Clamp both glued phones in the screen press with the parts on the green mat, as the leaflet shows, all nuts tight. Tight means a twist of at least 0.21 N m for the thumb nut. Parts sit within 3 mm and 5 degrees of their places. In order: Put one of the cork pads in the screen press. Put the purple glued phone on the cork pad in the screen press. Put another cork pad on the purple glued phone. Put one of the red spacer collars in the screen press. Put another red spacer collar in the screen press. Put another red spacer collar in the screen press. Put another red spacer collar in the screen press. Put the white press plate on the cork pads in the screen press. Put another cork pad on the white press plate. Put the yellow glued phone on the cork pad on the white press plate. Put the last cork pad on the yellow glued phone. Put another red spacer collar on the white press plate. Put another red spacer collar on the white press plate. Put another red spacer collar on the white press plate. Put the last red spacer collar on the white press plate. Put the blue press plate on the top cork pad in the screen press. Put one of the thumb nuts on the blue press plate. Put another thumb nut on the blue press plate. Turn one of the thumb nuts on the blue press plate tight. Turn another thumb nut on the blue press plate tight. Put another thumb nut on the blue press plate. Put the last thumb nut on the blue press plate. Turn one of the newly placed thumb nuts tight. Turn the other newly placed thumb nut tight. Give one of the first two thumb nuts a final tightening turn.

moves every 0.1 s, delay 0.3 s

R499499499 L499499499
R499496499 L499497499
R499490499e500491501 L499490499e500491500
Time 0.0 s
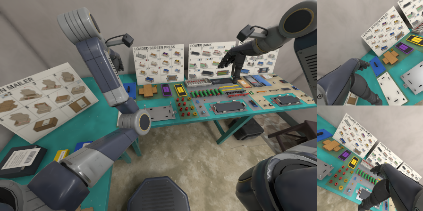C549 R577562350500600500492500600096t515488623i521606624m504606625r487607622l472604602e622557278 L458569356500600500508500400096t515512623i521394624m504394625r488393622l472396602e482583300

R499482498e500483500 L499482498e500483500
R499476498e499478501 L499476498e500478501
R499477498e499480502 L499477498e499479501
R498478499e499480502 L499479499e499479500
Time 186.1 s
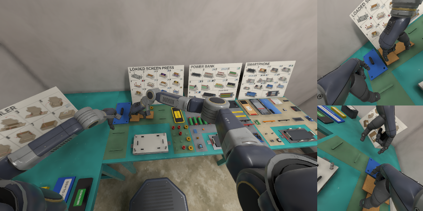C549 R467650352498600500400498503055t515499624i515595625m506543575r490540566l479539560e560585316 L436636335500600501502501400051t515498624i515408626m506456574r490460566l479461559e382587250

L488494484500519500500
R501499499500500500500 L488493484500519500500
L488493484499519500500
L489494484499519500500
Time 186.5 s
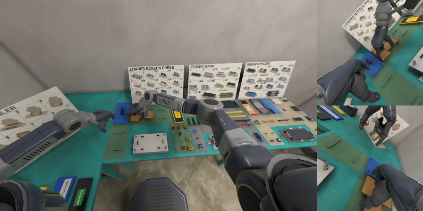C549 R464653353497600501400497503055t515499624i515595625m506543575r490540566l479539560e556586316 L431633328500600501473501404051t515498624i515408626m506456574r490460566l479461559e378578239

L489494485500519500500
L490493485500519500500
L490493484500519500500
L489494484500519500500
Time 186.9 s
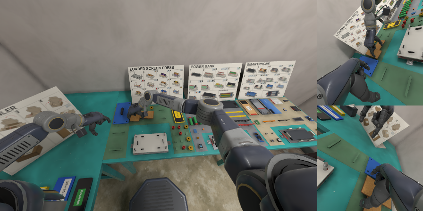C549 R464653353498600500400498503055t515499624i515595625m506543575r490540566l479539560e556586316 L425631322500600500447500415051t515498624i515408626m506456574r490460566l479461559e377571230

L489494484500519500500e501501497
L489493484500520500500e500499500
L488493485500519500500e500500502
L489494485500518500500e499498502
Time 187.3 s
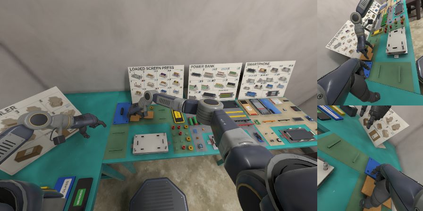C549 R464653354498600500400498503055t515499624i515595625m506543575r490540566l479539560e556586316 L420628315500600501425501434051t515498624i515408626m506456574r490460566l479461559e378573225

L490494485500517501500
L492495489499514501500
L495496492499510500500
L498498495500506500500
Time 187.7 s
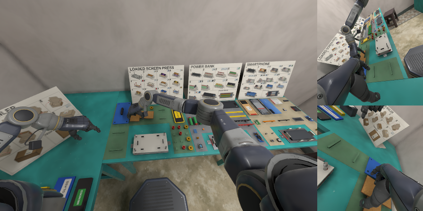C549 R464653354498600500400498503055t515499624i515595625m506543575r490540566l479539560e556586316 L415625308501600501409501458051t515498624i515408626m506456574r490460566l479461559e378573224

L499499497
hold
hold
hold
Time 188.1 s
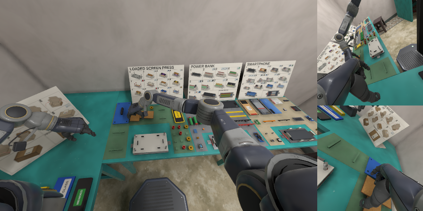C549 R464653354498600500400498503055t515499624i515595625m506543575r490540566l479539560e556586316 L412624305501600501404501474051t515498624i515408626m506456574r490460566l479461559e378572225

hold
hold
R503499499 L503499499
hold
L502499499500501500500
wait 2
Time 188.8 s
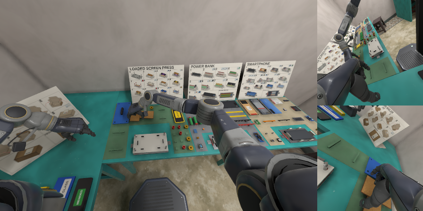C549 R464653354498600500400498503055t515499624i515595625m506543575r490540566l479539560e556586316 L412624305500600501404501474051t515498624i515408626m506456574r490460566l479461559e378572225

R500494500500502500500
R500489501500505500500
R500490502500511500500
R500496504500516500500
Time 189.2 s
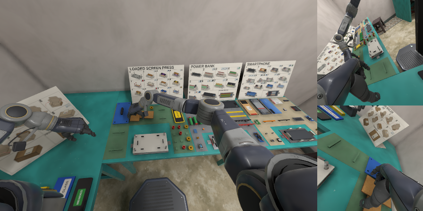C549 R465653354498600500400498503055t515499624i515595625m506543575r490540566l479539560e557586316 L412624305501600501403501475051t515498624i515408626m506456574r490460566l479461559e378572225

R500499505500517501500e503489503
R499499505500518501500
R499499505500519500500
R498499505500519500500
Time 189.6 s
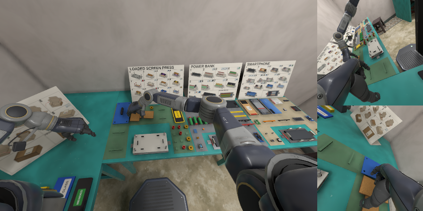C549 R464650355498600501402498519055t515499624i515595625m506543575r490540566l479539560e558583317 L412624305501600501403501475051t515498624i515408626m506456574r490460566l479461559e378572225

R499499505500519500500
R499499505500519500500
R499500505500519500500
R499500505500519500500
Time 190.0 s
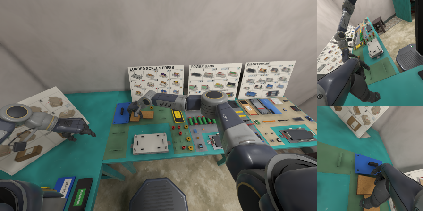C549 R463650358498600501411497545055t515499624i515595625m506543575r490540566l479539560e558578319 L412624305501600501403501475051t515498624i515408626m506456574r490460566l479461559e378572225

R499500505500520500500e488496500
R499500505500520500500e485498500
R499501505500519500500e484501499
R499502505500519500500e483503498
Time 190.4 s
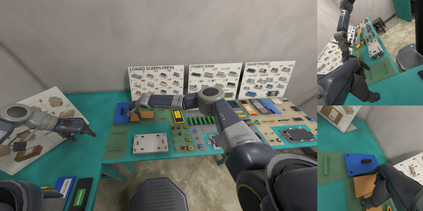C549 R463650361498600502427498569055t515499624i515595625m506543575r490540566l479539560e554575319 L412624305501600501403501475051t515498624i515408626m506456574r490460566l479461559e378572225

R499502505500519500500e482503497
R499502505500519500500e481505496
R499502505501519500500e478503496
R499503505501519500500
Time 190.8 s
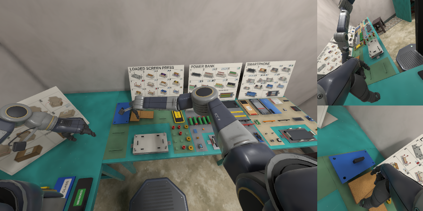C549 R462651364499600502451498587055t515499624i515595625m506543575r490540566l479539560e548574319 L412624305501600501403501475051t515498624i515408626m506456574r490460566l479461559e378572225

R499502505500518500500
R499502504500517500500
R500502503500514500500
R500501502500510500500
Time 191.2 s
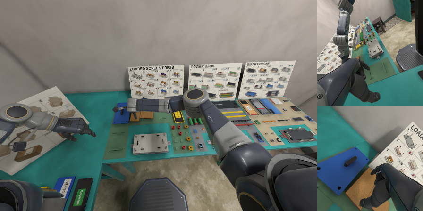C549 R461652366499600503478497598055t515499624i515595625m506543575r490540566l479539560e539576317 L412624305500600501403501475051t515498624i515408626m506456574r490460566l479461559e378572225

R501500501500506500500 L502499499
R501499500500503500500
R501499500
hold
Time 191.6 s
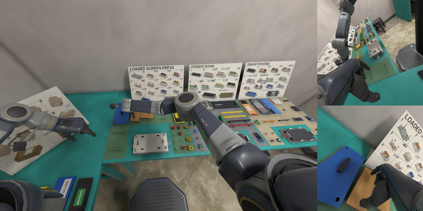C549 R460653368500600502500498600055t515499624i515595625m507543575r490540566l479539560e532577315 L412624305501600501403501475051t515498624i515408626m506456574r490460566l479461559e378572225

hold
hold
hold
R500507499
R500515499
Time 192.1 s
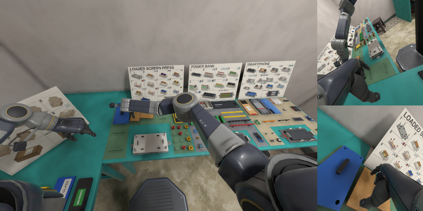C549 R460653369500600502502498600055t515499624i515595625m506543575r490540566l479539560e530578314 L412624305500600501403501475051t515498624i515408626m506456574r490460566l479461559e378572225

R500516499
R501514500501500500500t500505500i500495500
R501510499t500512500i500488500
R502510497t501509501i500494501m500500499r500500499
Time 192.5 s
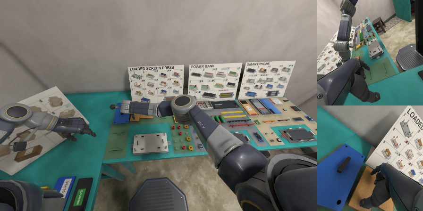C549 R460658369500600502502498600055t515499624i515595625m506543575r490540566l479539560e529580313 L412624305501600501403501475051t515498624i515408626m506456574r490460566l479461559e378572225

Rt502518501i501487501m500500497r500500497l500501498
R503510500t503526499i502479499l501500497
Rt503526499m500500497r500500497l501501497
Rt502525499i501482498m500500497r500500497l501501498
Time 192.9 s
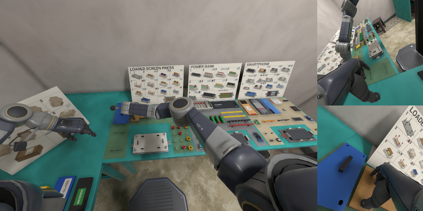C549 R459659370500600503502497600051t513500624i515589626m507543574r490540566l479539559e527582313 L412624305500600501403501475051t515498624i515408626m506456574r490460566l479461559e378572226

Rt502521498i501491498m500500497r500500497l500500498
Rt501502501i498513501m500500504r500500502l500499503
Rt501500500i498516501r500499503l500498503
Rr500500503
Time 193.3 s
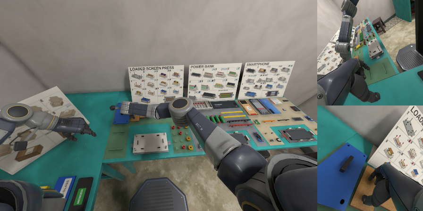C549 R458659369500600501502499600030t514511624i516568624m507543570r490540562l479540556e527582313 L412624306501600501403501475051t515498624i515408626m506456574r490460566l479461559e378572227

Rt501501500i499510500r500500502l500500502
Ri500509501l500501501
R505510499t501503501i500508501
Rt501504501i500507501r500501501
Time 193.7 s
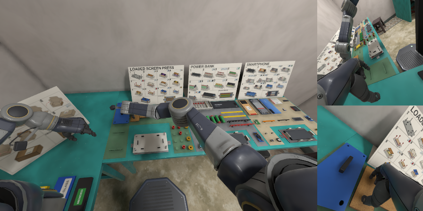C549 R459659370500600502502498600037t514509624i515578625m507543574r491539564l479538559e527582312 L412624305501600501403501475051t515498624i515408626m506456574r490460566l479461559e378572227

Ri500506500
R501500500500500500500t501504501
hold
Ri499500500
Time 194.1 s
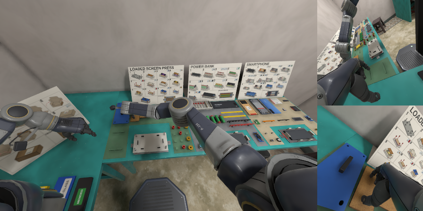C549 R459659370500600502502498600040t515509624i515584626m507543574r491540566l479539560e527582313 L412624305500600501403501475051t515498624i515408626m506456574r490460566l479461559e378572227

Rt500501500i500496500
Rt500501499
hold
Rt499495499i500503500
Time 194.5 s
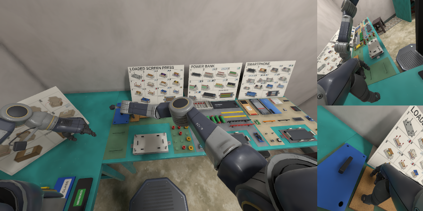C549 R459659369500600502502498600039t515511625i515587625m507543574r491540566l479539560e527581312 L412624305501600500403501475051t515498624i515408626m506456574r490460566l479461559e378572225

Rt499486500i500511500
Rt499484500i500512500
Rt499485499
Rt500491499i500502500
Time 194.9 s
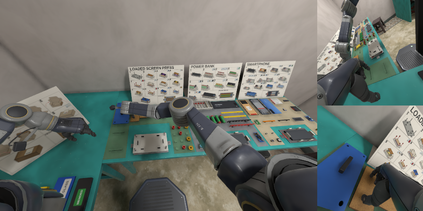C549 R459659369500600502502498600039t515510624i515585625m507543574r491540566l479539560e527581312 L412624305500600501403501475051t515498624i515408626m506456574r490460566l479461559e378572225

Rt500497500
Rt500509502i500493501m500500499r500500499l500500499
Rt501518502i501486501m500500497r500500497l500500497
Rt501525501i501480501
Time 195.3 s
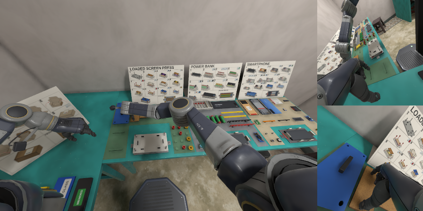C549 R459659369500600502502498600062t515493624i515596626m507543574r491540566l479539560e527581312 L412624305501600501403501475051t515498624i515408626m506456574r490460566l479461559e378572225

Ri501484500m500500497r499500497l501501497
Rt500509500i500495500m500500497r499500497l501501498
R503495499t500497500i500507500m500500497l501501498
R504487499t499493499i499510499m500500504r500500504l500500502
